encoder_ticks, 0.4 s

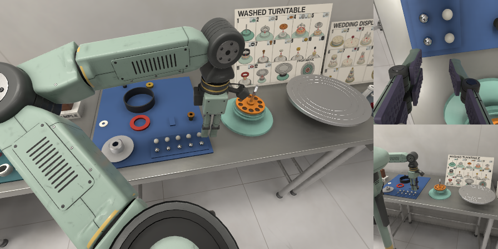R joints -46 107 70 129 65 94 11, 540 -132 92, 1 0 -100, 99 -14 1, 34. Torso joints 561. Base. Head -10 50. Camera 232 -13 486, 63 -11 -77, -17 -99 0
1519,3265,2843,3516,2783,3116,2176,34,561,0,0,2048,1935,2618

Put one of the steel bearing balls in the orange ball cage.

1482,3243,2872,3567,2812,3096,2159,34,561,0,0,2048,1936,2617
